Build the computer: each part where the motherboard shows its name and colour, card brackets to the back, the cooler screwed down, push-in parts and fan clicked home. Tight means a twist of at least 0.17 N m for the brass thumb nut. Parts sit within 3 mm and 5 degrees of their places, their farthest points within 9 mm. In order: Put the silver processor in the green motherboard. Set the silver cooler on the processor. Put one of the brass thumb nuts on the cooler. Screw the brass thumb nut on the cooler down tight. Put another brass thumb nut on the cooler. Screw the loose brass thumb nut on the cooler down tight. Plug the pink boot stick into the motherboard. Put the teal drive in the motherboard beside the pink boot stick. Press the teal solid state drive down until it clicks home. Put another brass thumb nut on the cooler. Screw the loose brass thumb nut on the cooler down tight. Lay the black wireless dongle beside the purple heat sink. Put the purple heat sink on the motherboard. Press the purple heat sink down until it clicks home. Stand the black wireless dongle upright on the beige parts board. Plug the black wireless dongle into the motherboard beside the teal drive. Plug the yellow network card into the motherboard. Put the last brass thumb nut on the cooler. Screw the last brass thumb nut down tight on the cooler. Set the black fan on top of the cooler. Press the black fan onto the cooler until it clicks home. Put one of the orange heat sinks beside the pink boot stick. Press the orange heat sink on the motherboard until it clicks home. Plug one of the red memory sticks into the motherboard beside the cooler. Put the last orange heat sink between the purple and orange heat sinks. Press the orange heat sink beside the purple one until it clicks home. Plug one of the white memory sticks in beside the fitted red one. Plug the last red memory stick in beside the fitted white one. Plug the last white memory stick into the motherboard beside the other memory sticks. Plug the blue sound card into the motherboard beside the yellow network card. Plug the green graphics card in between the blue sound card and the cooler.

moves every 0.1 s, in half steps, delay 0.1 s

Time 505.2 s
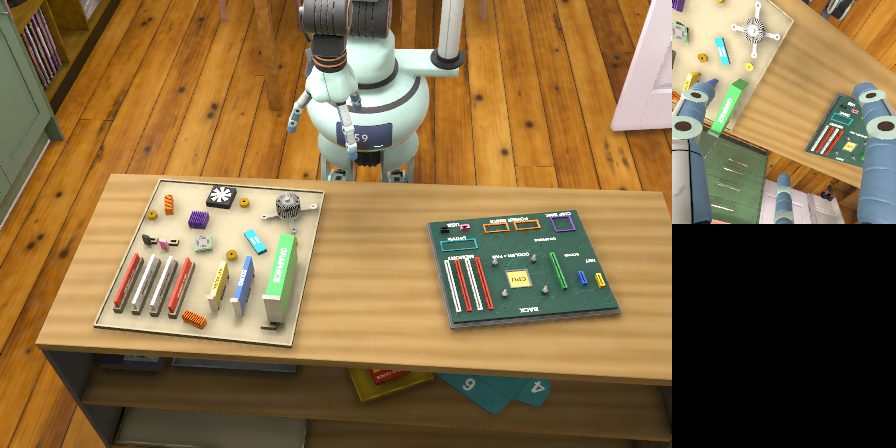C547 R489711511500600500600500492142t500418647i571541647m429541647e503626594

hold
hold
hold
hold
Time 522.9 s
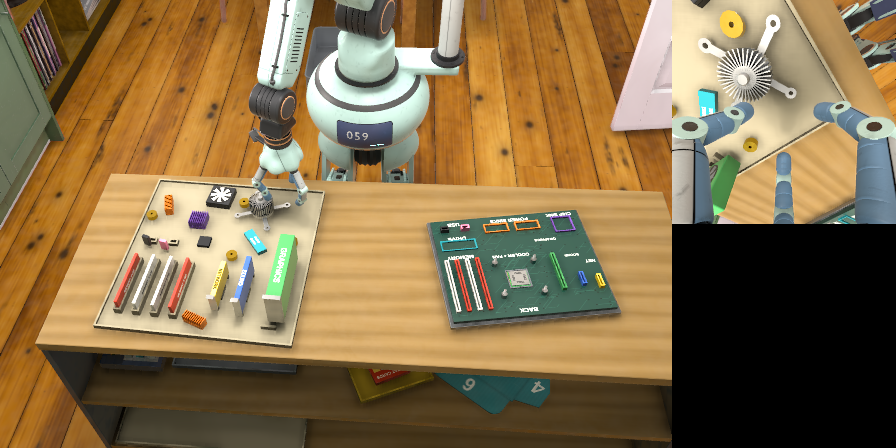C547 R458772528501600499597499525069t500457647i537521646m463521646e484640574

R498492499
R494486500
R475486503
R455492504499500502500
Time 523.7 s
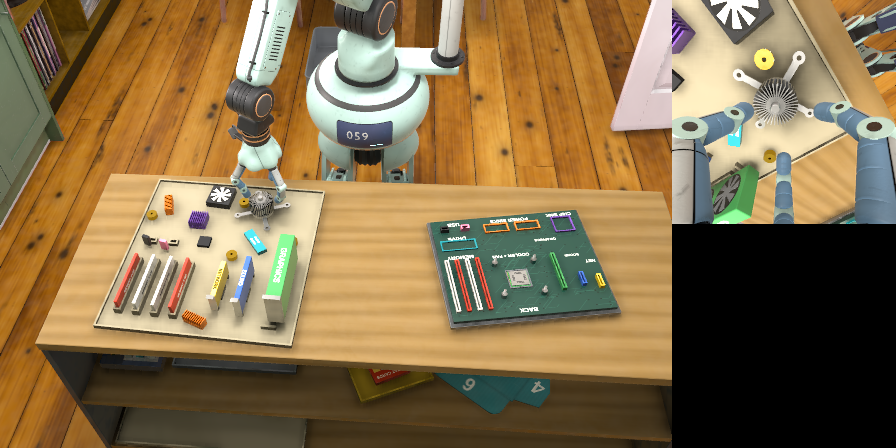C547 R445770529500600499597500525069t500457647i537521646m463521646e479641575

hold
hold
R500500500
hold
R500502500
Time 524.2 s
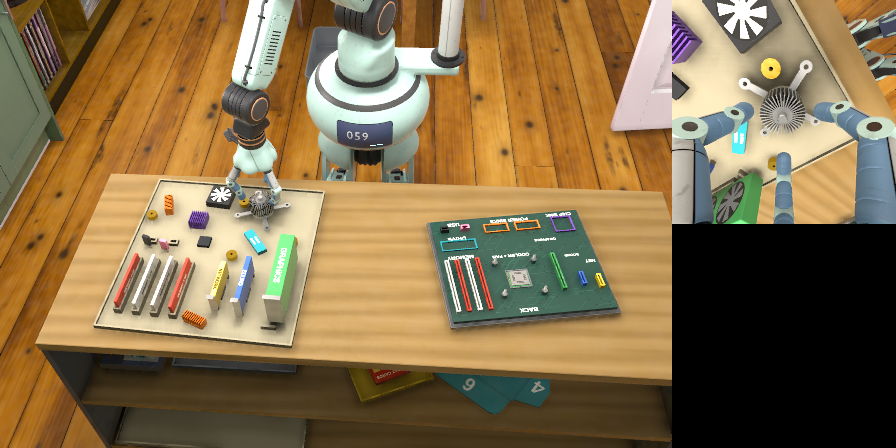C547 R443772529499600499597501525069t500457647i537521646m463521646e477642574

R497508501
R497518503
R497528503499500497500
R497534501
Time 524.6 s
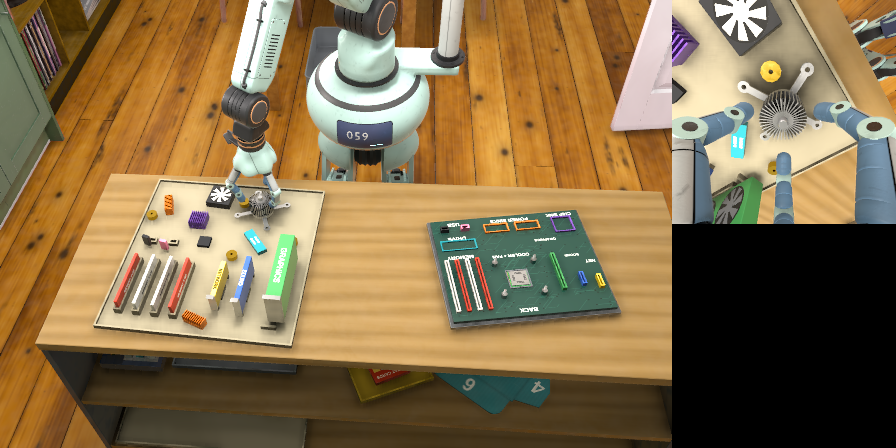C547 R443775530499600499597501525069t500457647i537521646m463521646e476643573

R498528499
R500522500
R500512500
hold
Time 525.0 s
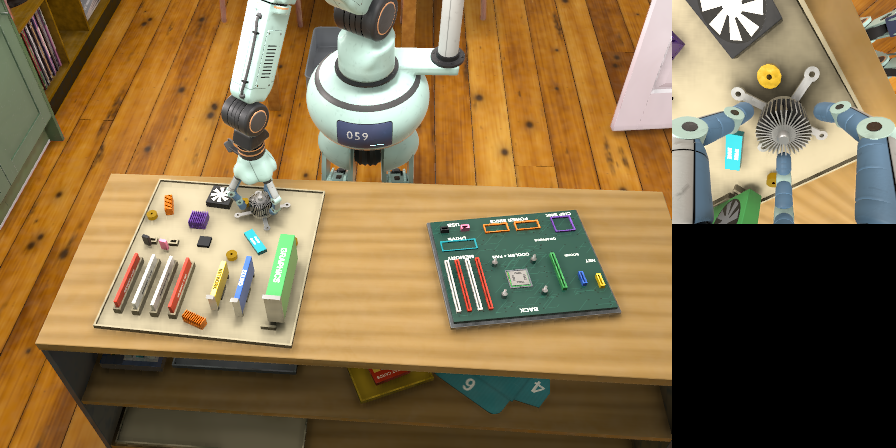C547 R443781530500600499597500525069t500457647i537521646m463521646e473647570

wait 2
Rt500505500i496498500m504498500
hold
Rt500505500i496498500m504498500
Rt500505500i496498500m504498500
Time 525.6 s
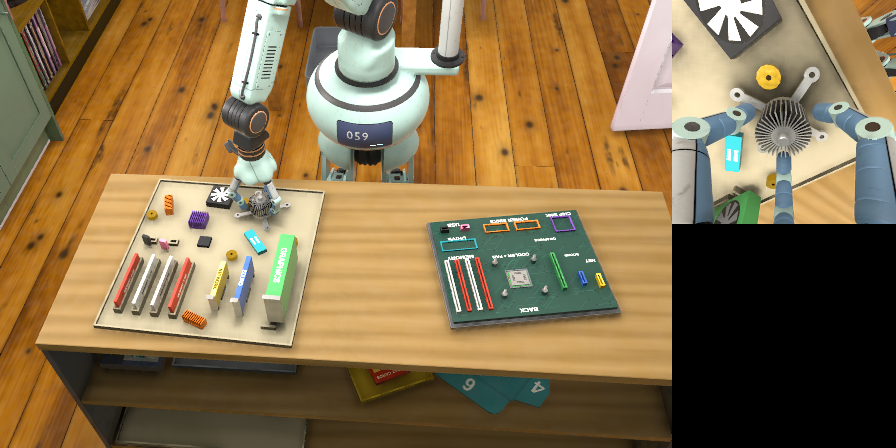C547 R443781530500600499597500525064t500460647i535520646m465520646e473647570

Rt500505500i496498500m504498500
Rt500505500i496498500m504498500
Rt500501500i496498500m504498500
Ri496498500m504498500
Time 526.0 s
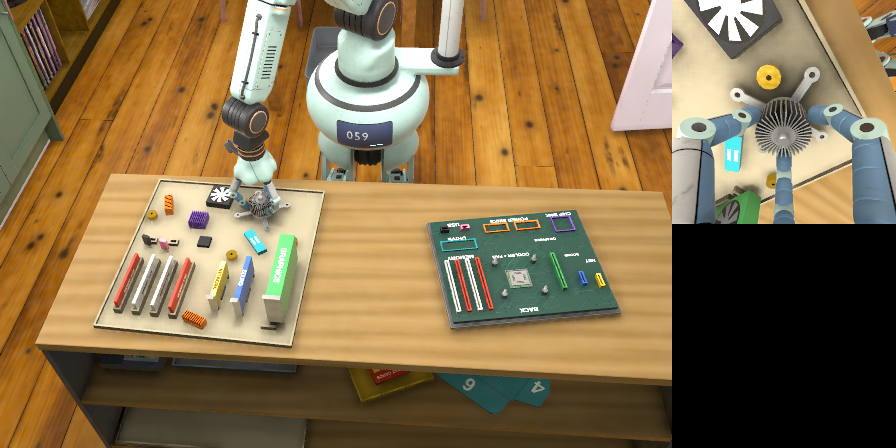C547 R443781530500600499597500525054t500465647i530518646m470518646e473647570

Rt500502499i500499500m501499500
Rt500508498i494496498m506496498
Rt500513496i488493495m513493495
Rt500516495i483490493m517490493
R500494500
R500486500i484491494m516490494
R510476496500502500500
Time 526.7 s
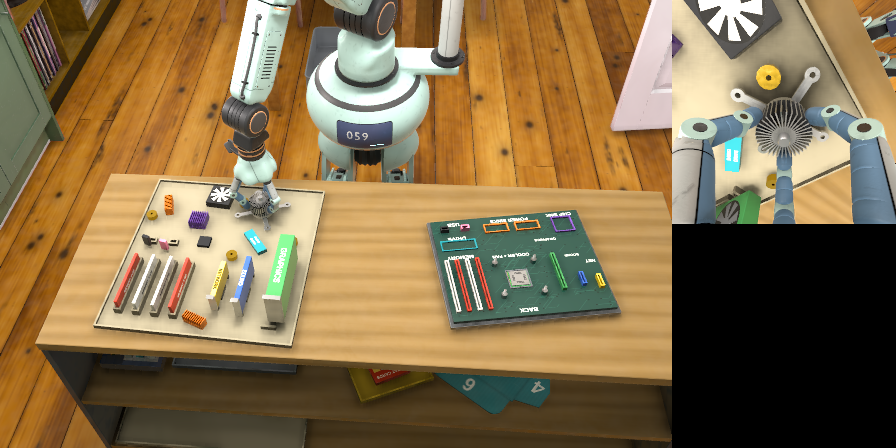C547 R443781530500600499597500525050t500467646i528516646m472517646e473647570

R528468489500504500500t500514496
R551466479500508500500
R574472471502512501500
R589478466502516501500
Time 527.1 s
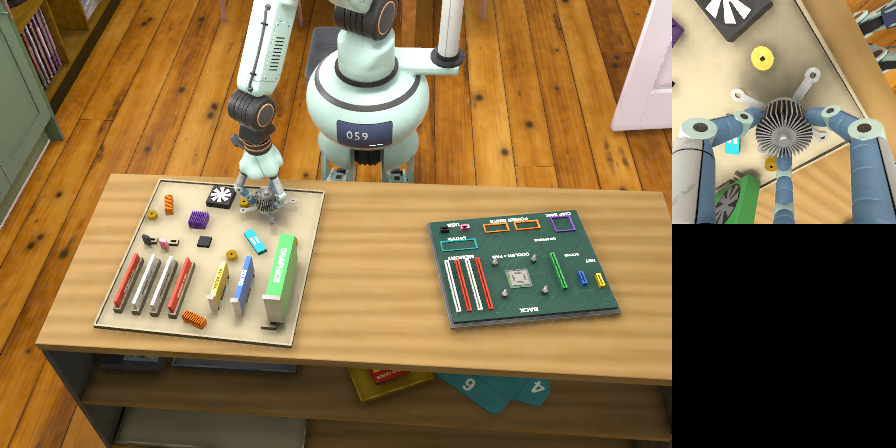C547 R449774527500600499598500522050t500467646i528517646m472517646e478643572

R597484461500518500500
R599488462500520500500
R601490462501520498500
R597492461499520497500
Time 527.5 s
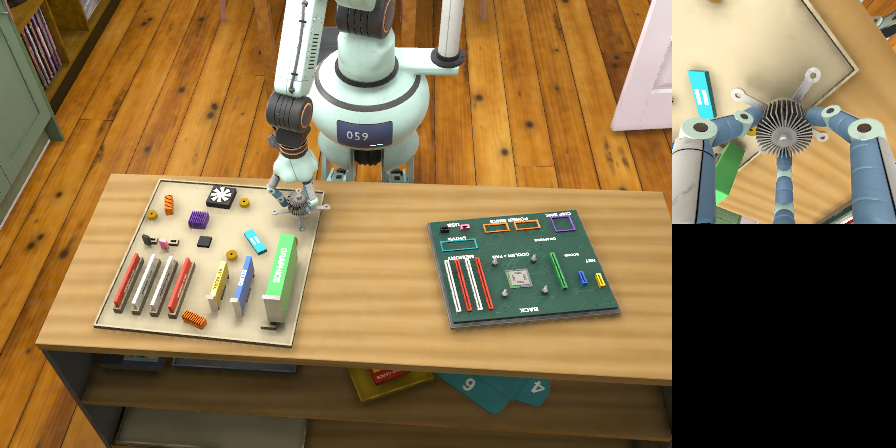C547 R469771519499600500600501508050t500467646i528517646m472517646e490641570

R597492461499520497500
R600490460500520500500
R599490462500520500500
R597490461499520497500
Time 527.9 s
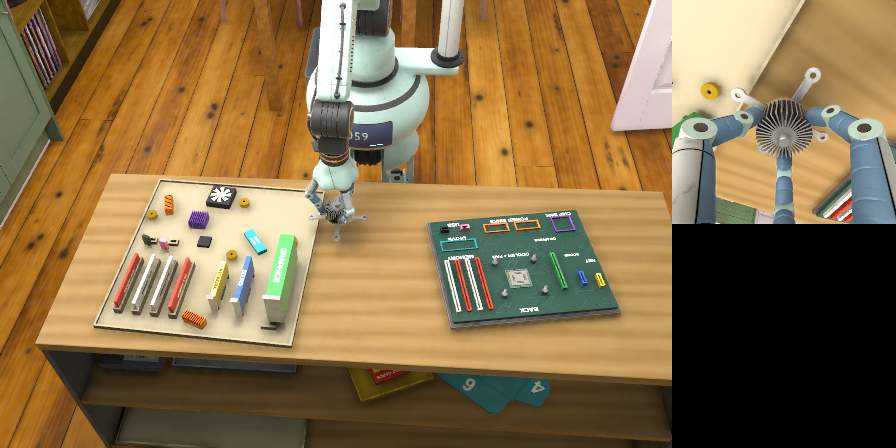C547 R491769510499600500600501493050t500467646i528517646m472517646e500641567

R597492461499520497500
R600492460501520498500
R600490460500520500500
R597490461498520499500
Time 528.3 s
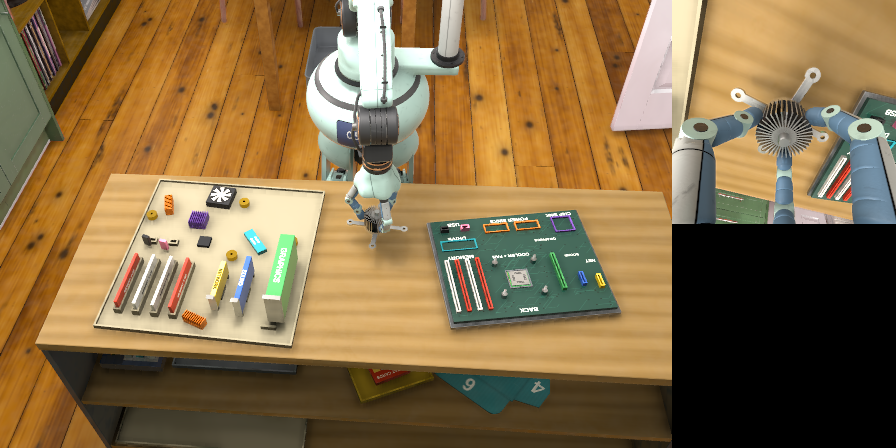C547 R512767502500600500598500478050t500467646i528517646m472517646e510644564

R600490460499520497500
R599492462501520498500
R599492462500520500500
R597492461498520499500
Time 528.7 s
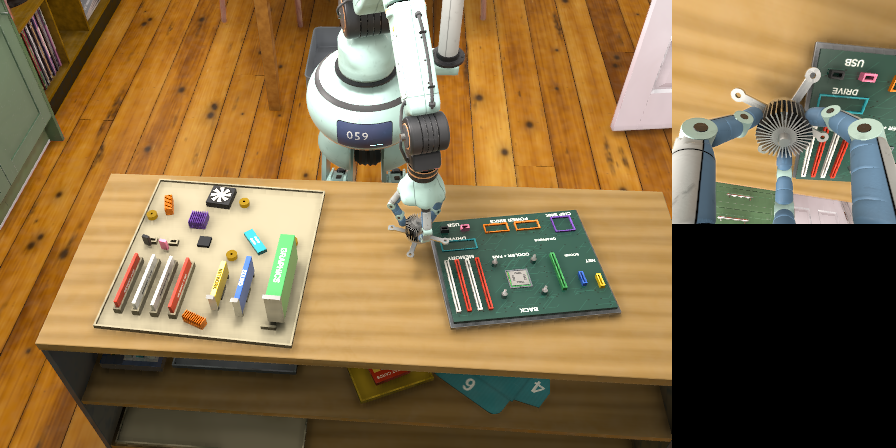C547 R534765493500600500593500464050t500467646i528517646m472517646e520648559

R600490460499520497500
R597490461499520497500
R600492460498520499500
R599494462500520500500
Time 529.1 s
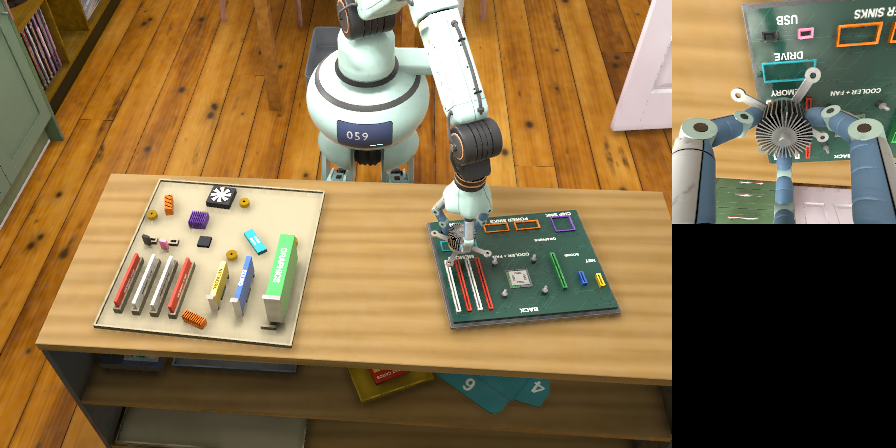C547 R556763484500600499586499450050t500467646i528517646m472517646e530656555

R599498462501518498500
R588504464499516497500i485489494m516489494
R572514470498512499500
R551518479498508499500
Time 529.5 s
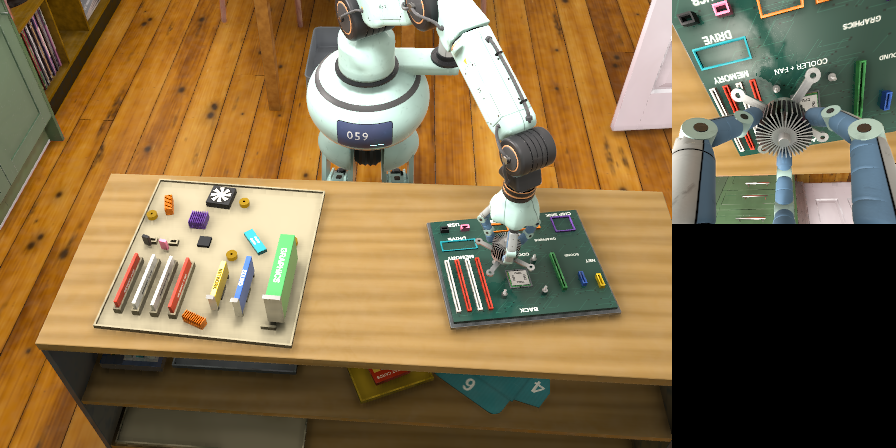C547 R576763476500600500579500438050t500467646i528517646m472517646e541669549

R528520489
R509514495
hold
R500500500
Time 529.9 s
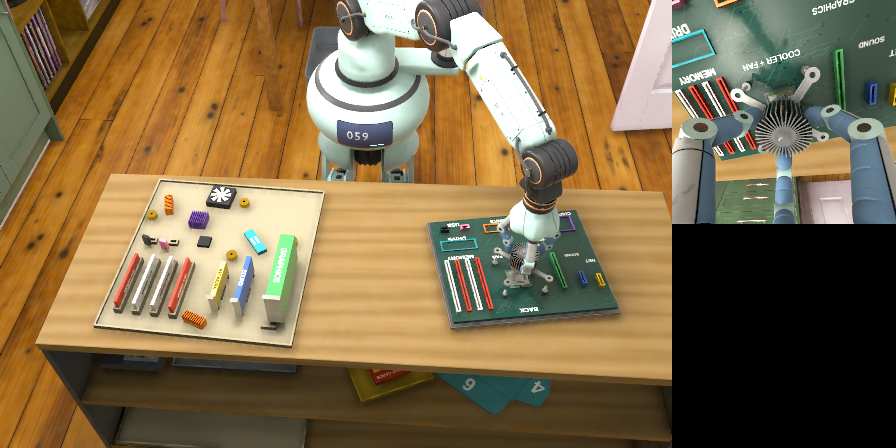C547 R584767473500600499576499436050t500467647i529516646m472517646e545677547

hold
hold
R497508501
R497518501499502502500
R498522499
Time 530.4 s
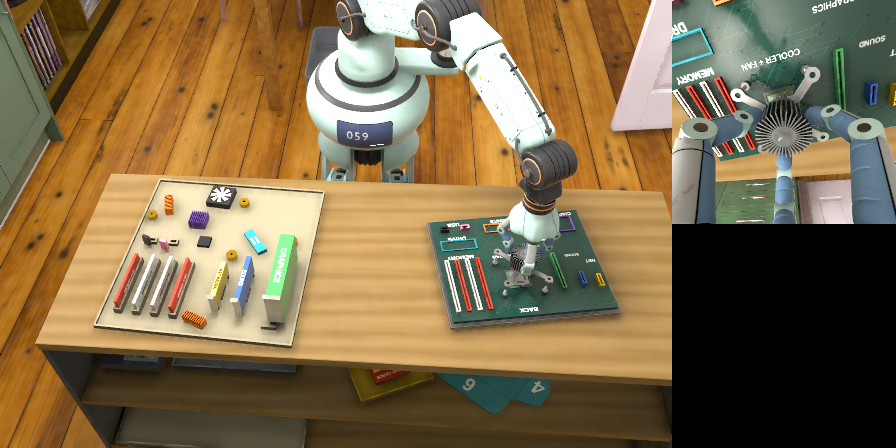C547 R584768473501600499577499436050t500467647i529516646m472517646e545677547

R500520500
R500516500
R499514502
R499514502i484491494m515489494
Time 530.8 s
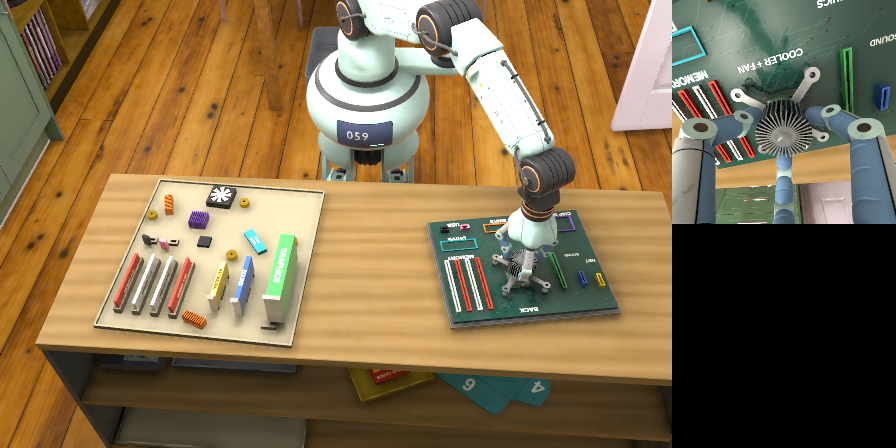C547 R584773473500600499576499435050t500467647i529516646m472517646e546679546

R500514500
R500508500
R500502500
hold
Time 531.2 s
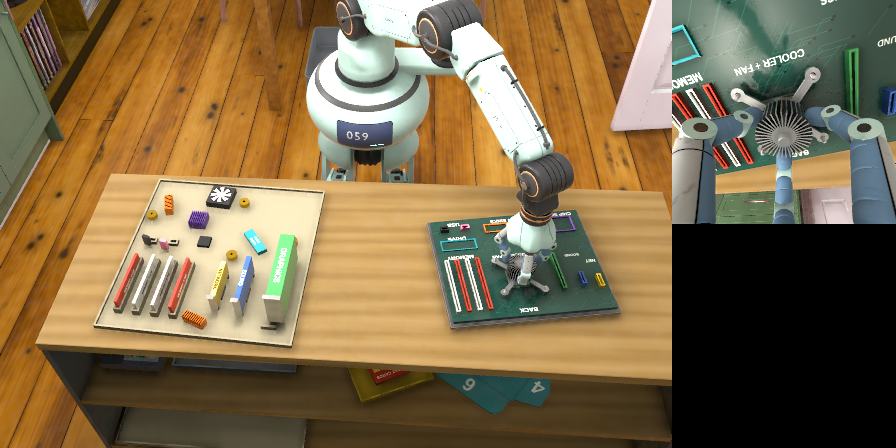C547 R584776473500600499576499435050t500467647i528517646m472517646e546681545

hold
R500500500t500507498i492495498m508494498
Rt500499500i499500500m501500500
Rt500498500i502501500m498501500
Rt500496500i504502500m497502500
Rt500494500i506503500m494503500
Rt500494500i506503500m494503500
Rt500496500i504502500m496502500
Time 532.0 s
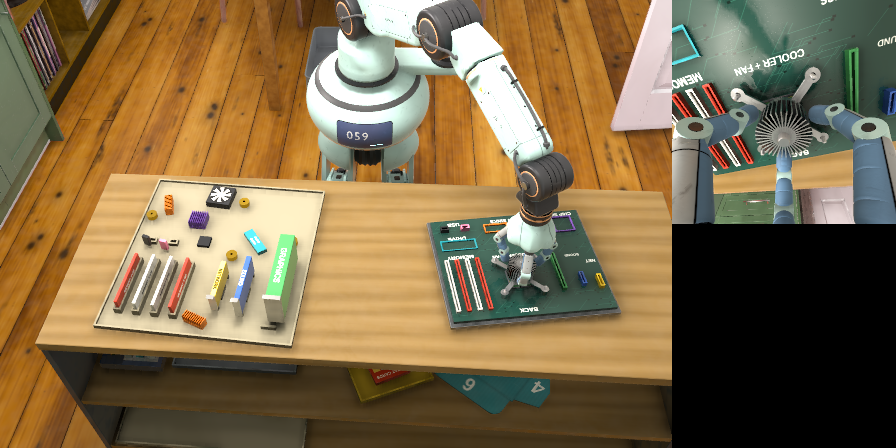C547 R584775473500600499576499435060t500461647i533519646m467519646e546681545

Rt500499500
R500498500
R500496500
R500492500
R500488500
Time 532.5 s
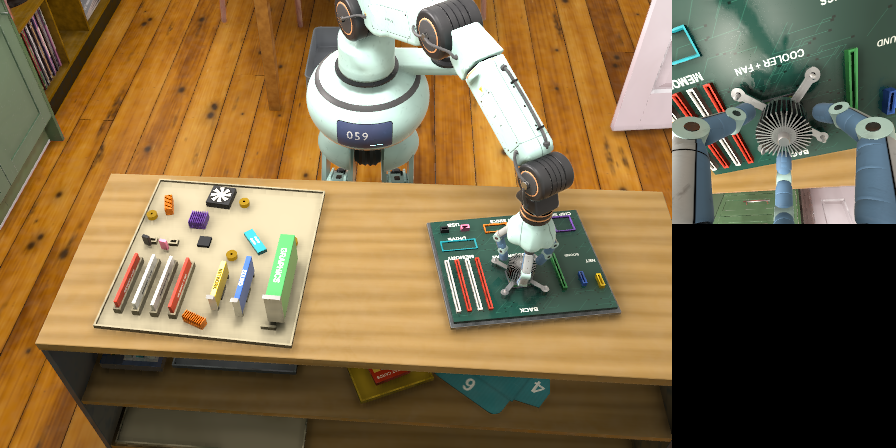C547 R583775473500600499576499435066t500459647i536520646m465520646e546681545

R500478500
R500466500
R500464500
R500474500
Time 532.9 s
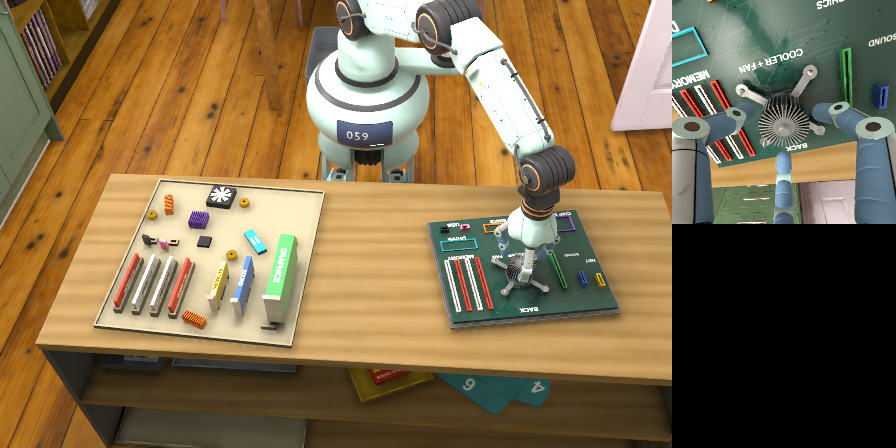C547 R583770473500600499576499435066t500459647i536520646m465520646e546678546

R500486500
R500494500
hold
hold
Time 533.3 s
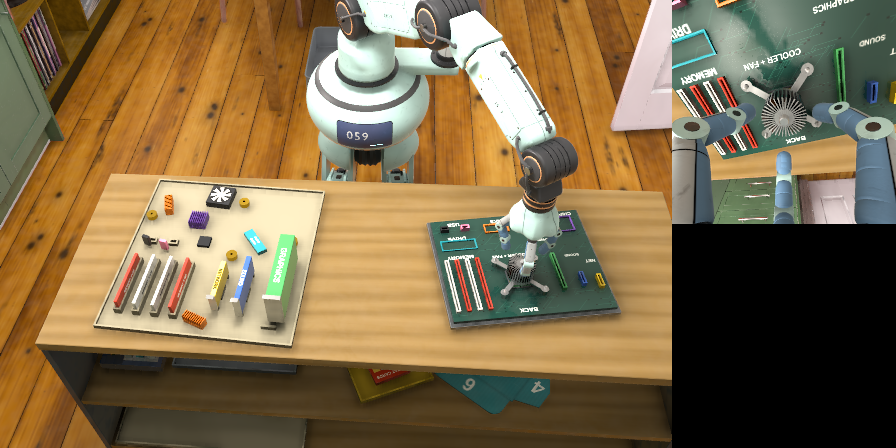C547 R583767473500600499576499435066t500459647i536520646m465520646e545677547

R498490499t500506500i495497500m505497500
R496480500t500512500i490494500m510494500
R479472505t500512500m510494500
R457474511500502500500t500512500i490494500m510494500
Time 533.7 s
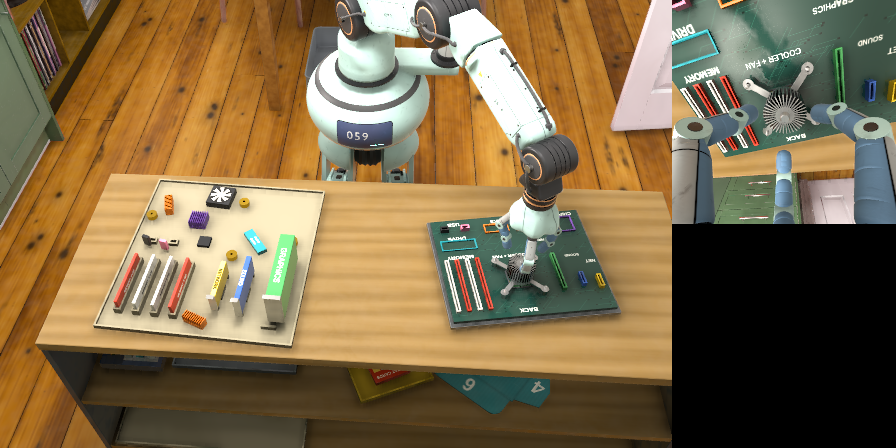C547 R583764473500600499576499435057t500464647i532518646m468518646e545675547

R431480518500504500500t500505500i492495500m504498500
R409488524500506500500t500505500i496498500m504498500
R399496527500508500500i496498500m504498500
R396500528502510501500t500509497i491495496m510494496
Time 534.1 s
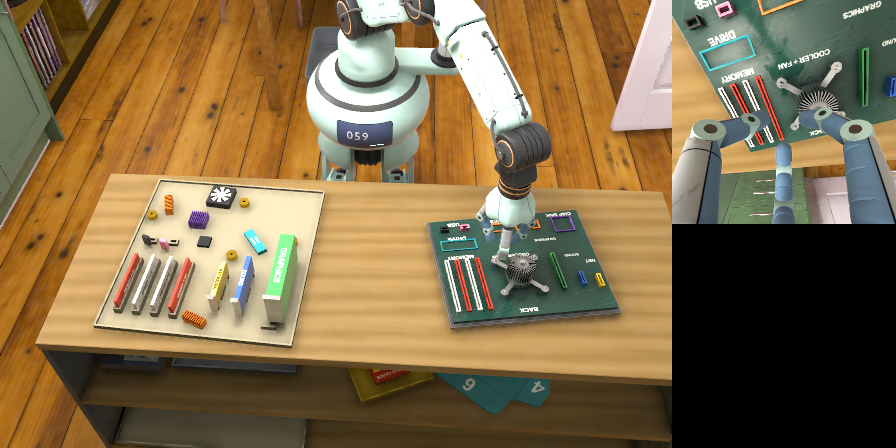C547 R569760477500600498574499433036t500475647i522512646m476514646e537664551

R395502527502510501500t500501500i498499500m503498500
R393504526502510501500t500509497i490494496m510494496
R395504527500510500500t500497501i503502502m497502502
R396504528500510500500t500497501
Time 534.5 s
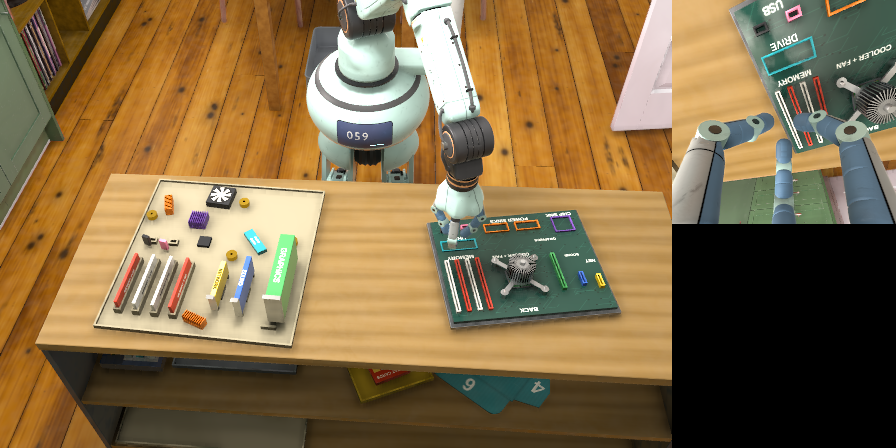C547 R546761483500600499569499428023t500480646i517510645m483510645e525654555

R395504527502510501500
R393504526502510501500
R392504528501508503500
R395504527499508502500
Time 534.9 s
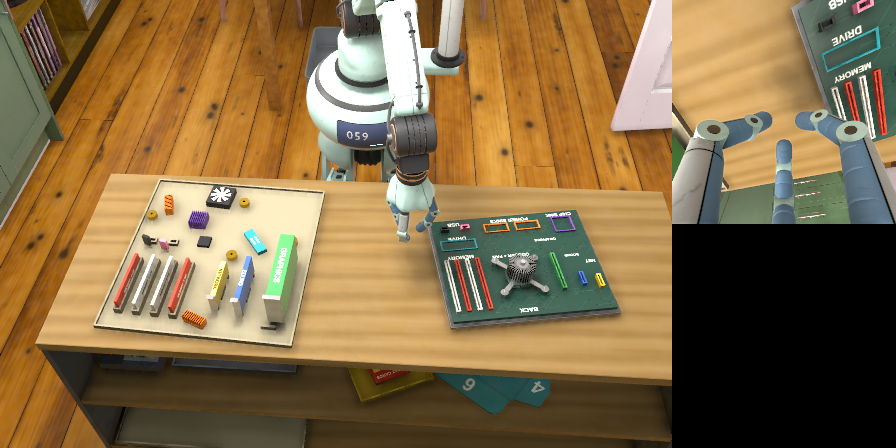C547 R523762489501600499563499423029t500477646i519511646m480511646e514648559

R395504527500510500500
R393504526502510501500
R393504526502510501500
R396504528499510502500
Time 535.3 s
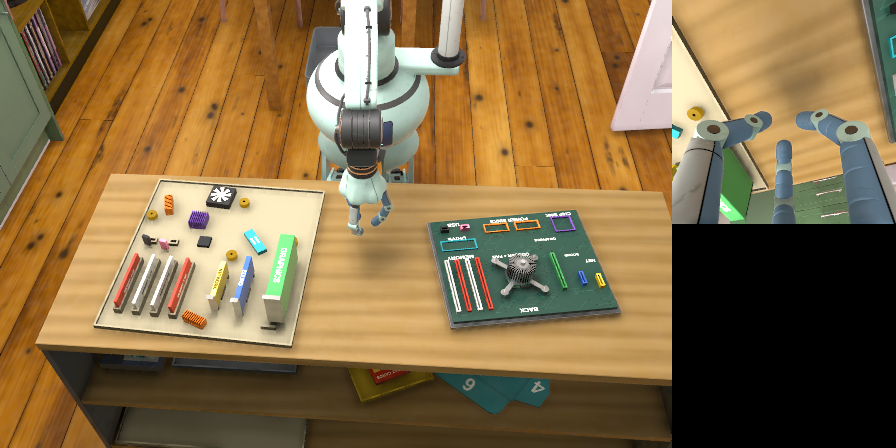C547 R499763495501600499558499419029t500477647i520511646m480512647e503645562

R395504527499510502500
R395506527502510501500
R395506525502510501500
R393504526499510502500
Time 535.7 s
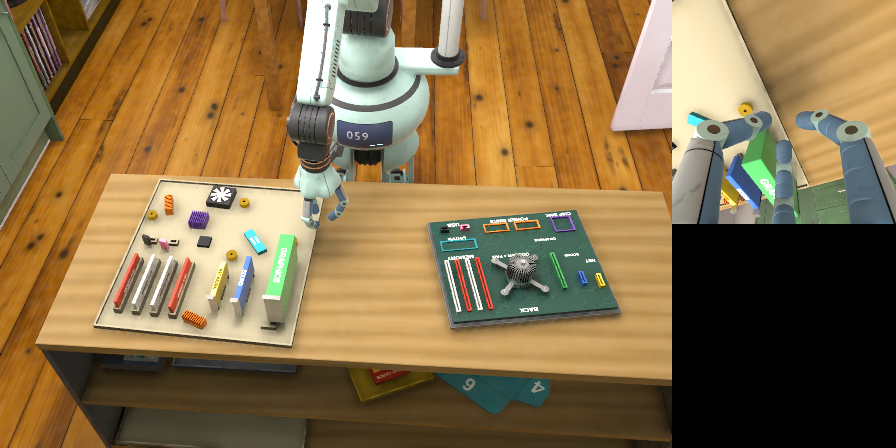C547 R476764501501600499552499414029t500477647i520511646m480512647e493644565

R395504527499510502500
R392504528500510500500
R393506526500508500500
R395506527499508502500
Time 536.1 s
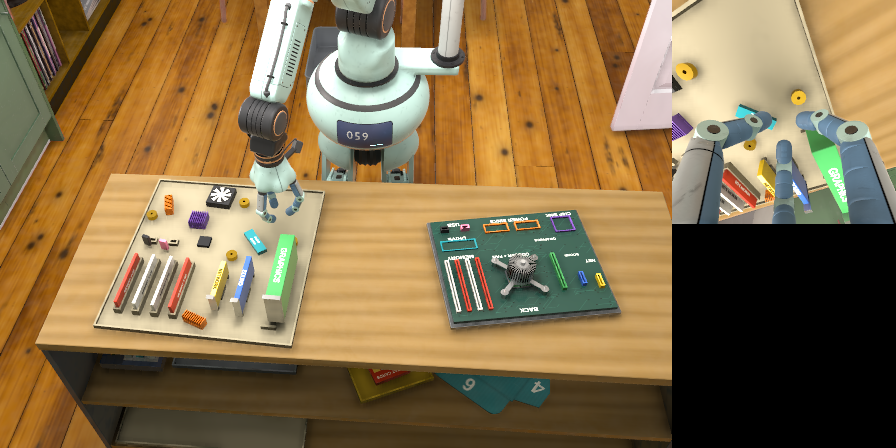C547 R453765508501600499545499411029t500477647i520511646m480512647e482645567

R395504527501510503500
R393504526502510501500
R393506526500510500500
R393506526499510502500
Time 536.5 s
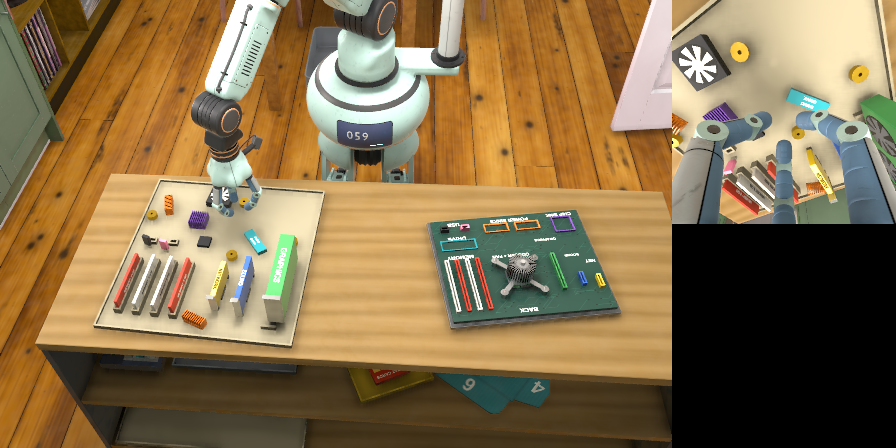C547 R430766514501600499539499408029t500477647i520511646m480512647e471649568

R395504525499510502500
R395504527499510502500
R395506527502510501500
R393510526502510501500
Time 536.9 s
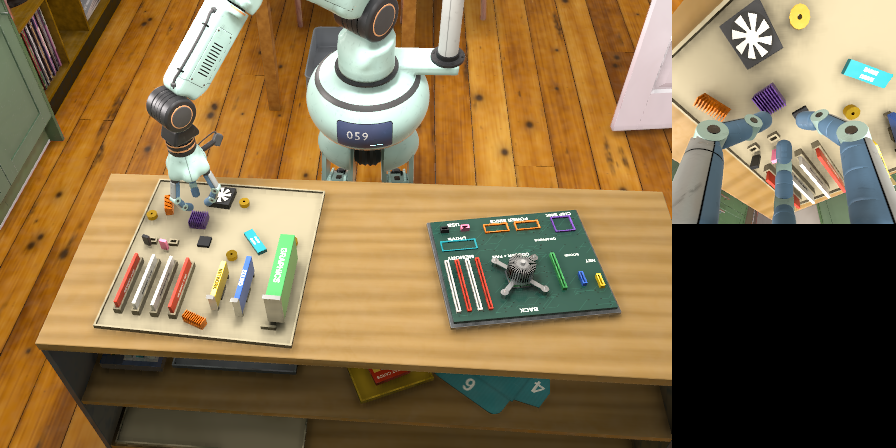C547 R407767520501600499532499405029t500477647i520511646m480512647e459656570

R397518526499508502500
R402528524499508502500
R424540517499506502500
R450548512499504502500
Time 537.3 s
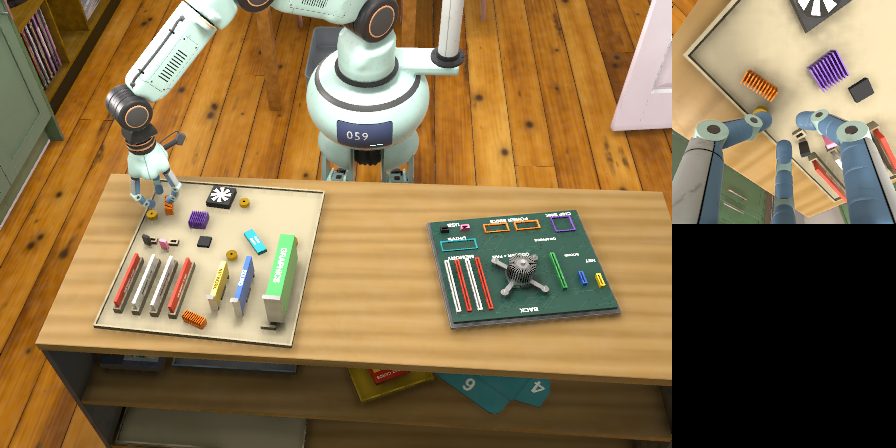C547 R384770526501600499525499403029t500477647i520511646m480512647e446668572

R476540508
R493528502
R498512499
hold
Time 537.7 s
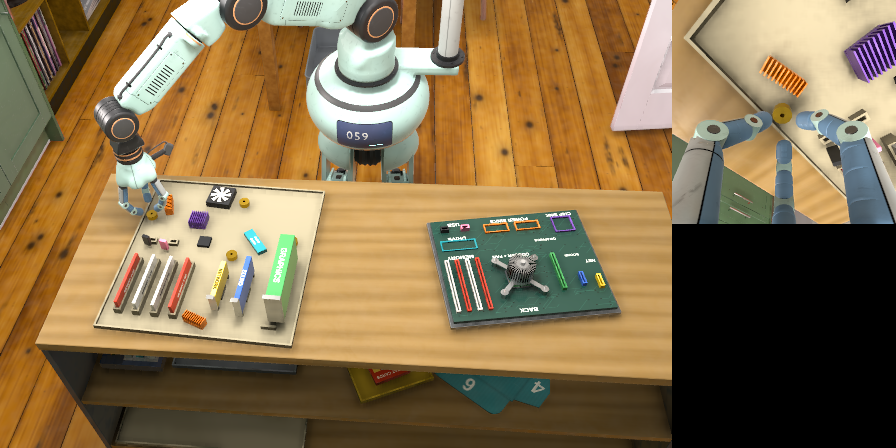C547 R377779528500600499524499403029t500477647i520511646m480512647e440676572

hold
hold
R502506501500502500500
R501514503
R501524503
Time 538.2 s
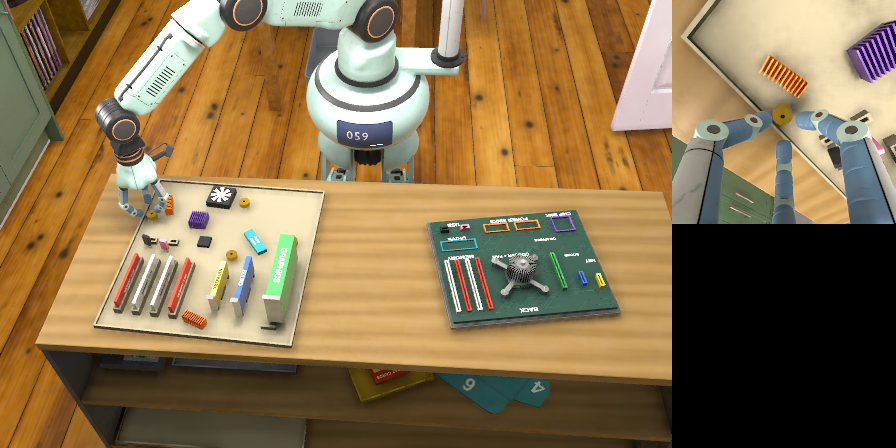C547 R377780528500600499523499403029t500477647i520511646m480512647e440676572

R499530502
R500526500
R500518500
hold
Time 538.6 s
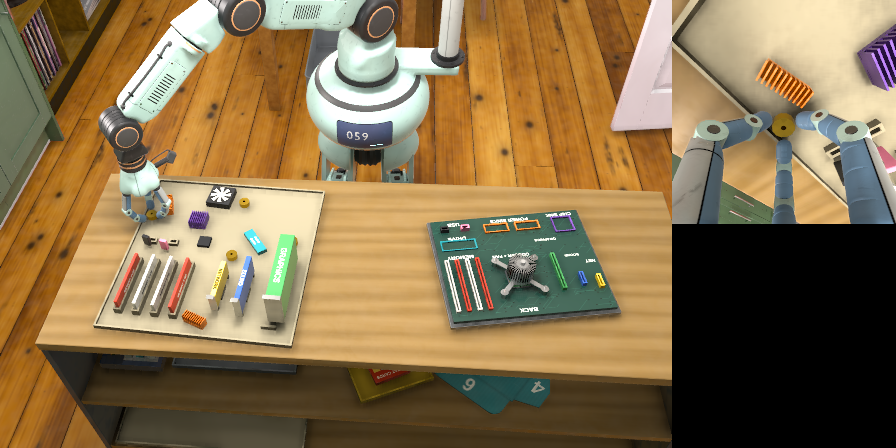C547 R377785528500600499523499403029t500477647i520511646m480512647e439679571

R500502500
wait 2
Rt500505500i496498500m504497500
hold
Rt500505500i496498500
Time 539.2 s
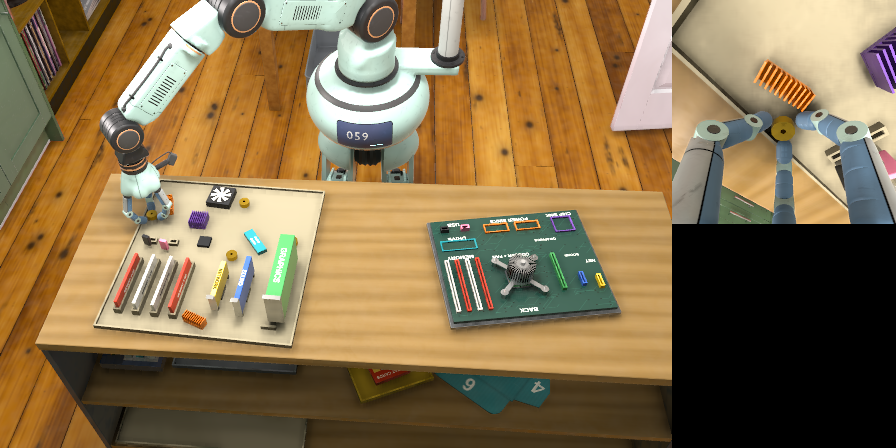C547 R377786528500600499523499403028t500478647i519511646m481511647e439680571

Rt500505500i496497500m504498500
Rt500500499i496497500m500500499
Rt500503498i497498498m504498498
Rt500506497i493496496m508495496
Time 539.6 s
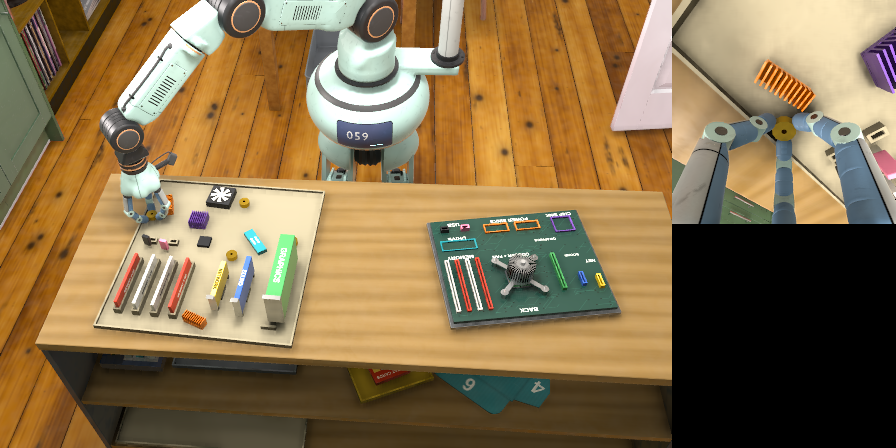C547 R377786528500600499523499403021t500481647i516509647m483510647e439680571

Rt500507497
R500494500
R500484500t500506498
R504468500
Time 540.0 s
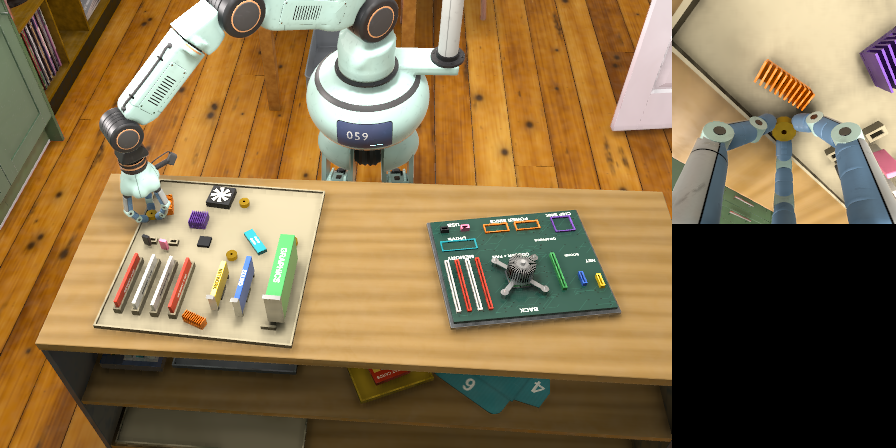C547 R377785528500600499523499403019t500482646i515509646m484509646e439679571

R513452499500502500500
R533444494500504500500
R559448487502508501500
R583458479502514501500
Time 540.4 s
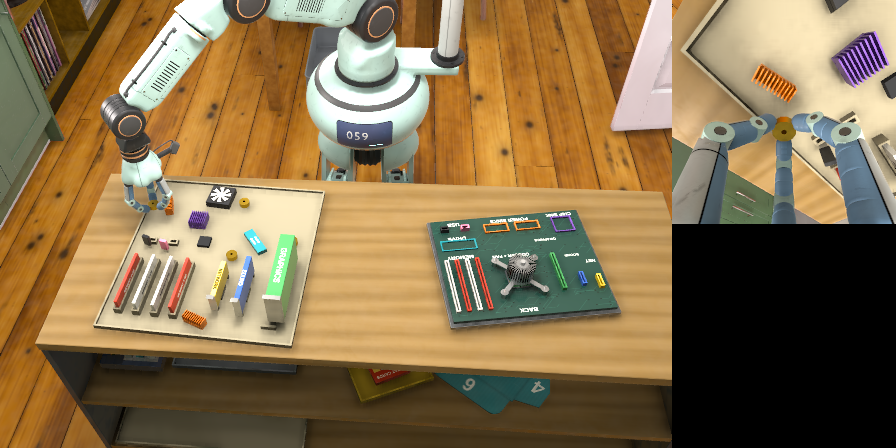C547 R382776527500600499521499402019t500482646i515509646m484509646e443672572

R599474477500520500500i493495496
R606488477501522498500t500507497i492495496m508495496
R610494477501522498500m509495496
R606496477501520498500t500508496i491494495m510494495
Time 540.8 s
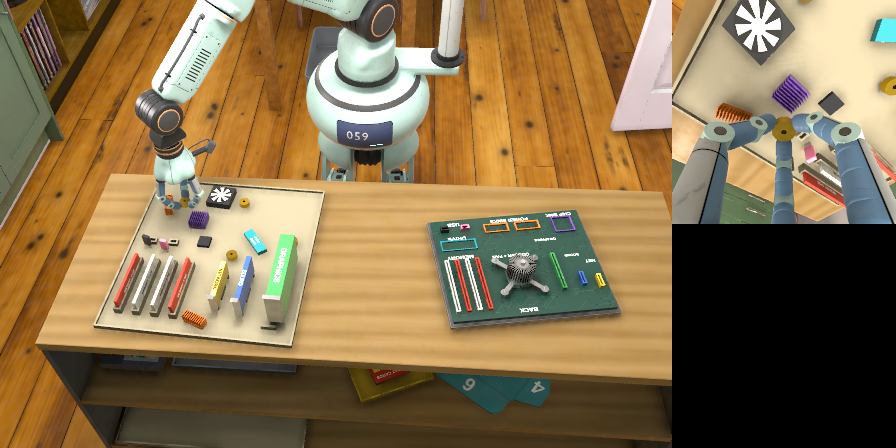C547 R403771522499600499506499400019t500482646i515509646m484509646e455659570

R608496476501522498500i490494495
R608496476501522498500
R606496475501522498500
R608496476500522500500
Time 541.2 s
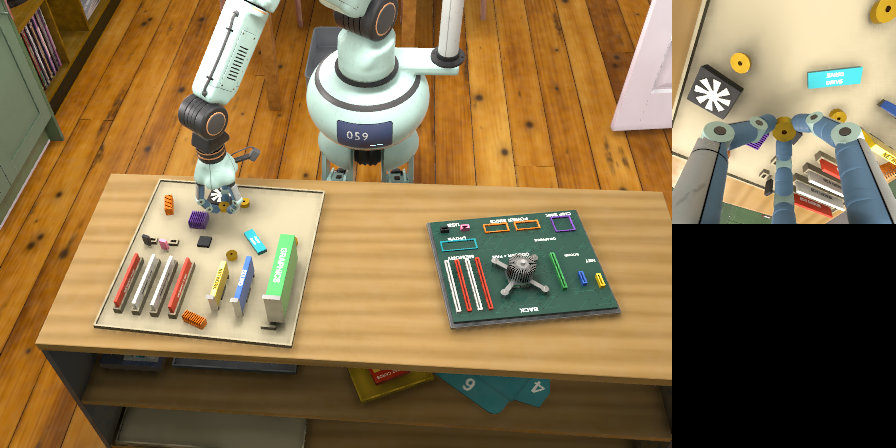C547 R427770517499600500490499400019t500483646i515509646m484509646e467652568

R608496476500522500500
R608496476501520498500
R605496475501520498500
R606496475501522498500
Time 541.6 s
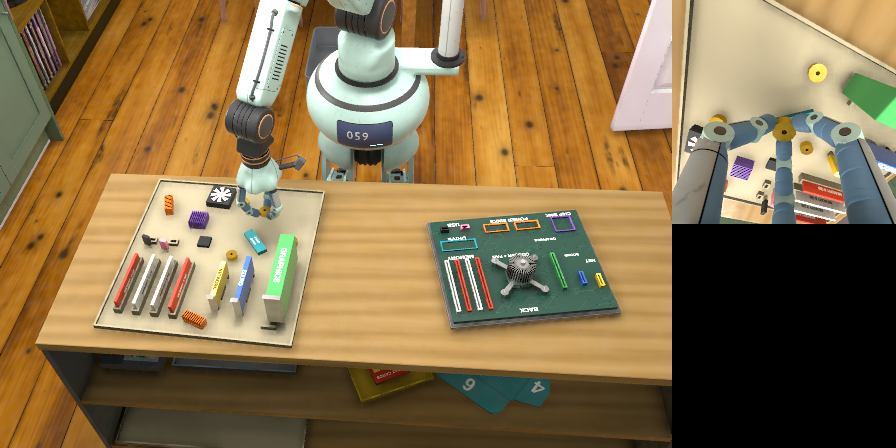C547 R450769511499600500474500403019t500483646i515509646m484509646e479647566

R608496476499522497500
R608496478499522497500
R606498477500522500500
R606498475500522500500
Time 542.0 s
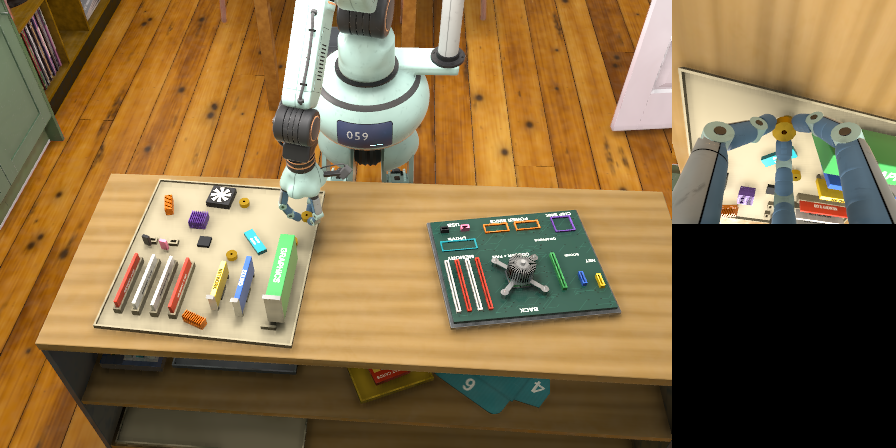C547 R474768506500600500458500409019t500483646i515509646m484509646e491645565

R605496475501522498500
R606496475499522497500
R606496475499522497500
R606496475501520498500
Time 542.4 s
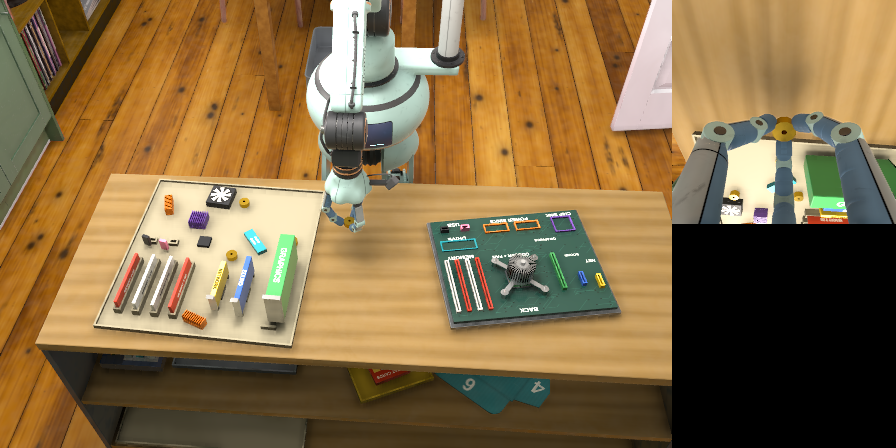C547 R497768500500600499444499417019t500483646i515509646m484509646e501645563

R608496476500522500500
R608498476500522500500
R606498475498522499500
R607498474499522497500
